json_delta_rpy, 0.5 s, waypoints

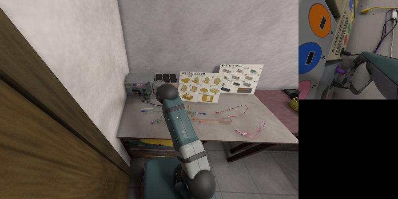R 727 270 32, 53 65 -54, -5 -61 -79, 0, tips 17 38 106, 20 48 107, 6 45 63. Base. Camera 17 176 757, 68 3 -73, 4 -100 0

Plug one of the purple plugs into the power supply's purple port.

{"arm": {"position": {"x": 9.9, "y": 1.2, "z": 0.6}, "rotation": {"roll": 0.2, "pitch": 0.1, "yaw": -0.7}, "thumb": {"thumb_x": 3.1, "thumb_y": 18.9, "thumb_z": -12.0}, "index": {"index_x": 4.0, "index_y": -16.3, "index_z": -13.3}, "middle": {"middle_x": 0.0, "middle_y": -0.2, "middle_z": 0.6}}}
